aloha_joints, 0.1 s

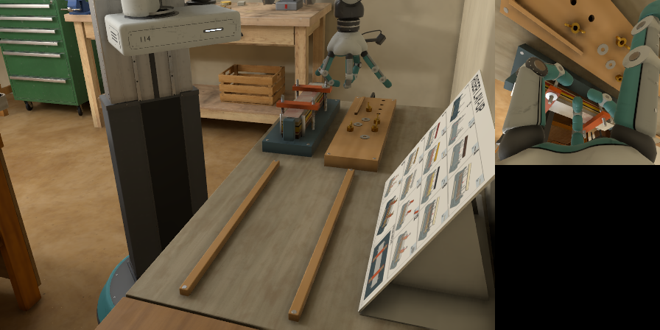R joints -61 40 105 0 35 127, 310 458 88, 0 0 -100, 43 -90 1, 34, tips 0 -25 132, 109 -35 133, 15 20 133, -14 20 133, -110 -36 131. Torso joints 815. Camera 1382 -328 491, -82 37 -44, 43 90 -5
[-1.072, 0.692, 1.836, -0.007, 0.615, 2.208, 0.21, 0.000, -0.025, 0.132, 0.109, -0.035, 0.133, 0.015, 0.020, 0.133, -0.014, 0.020, 0.133, -0.110, -0.036, 0.131, 0.815]

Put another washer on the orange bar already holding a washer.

[-1.015, 0.780, 1.687, -0.004, 0.668, 2.132, 0.21, 0.000, -0.025, 0.133, 0.111, -0.036, 0.131, 0.015, 0.020, 0.133, -0.014, 0.020, 0.133, -0.114, -0.037, 0.128, 0.815]
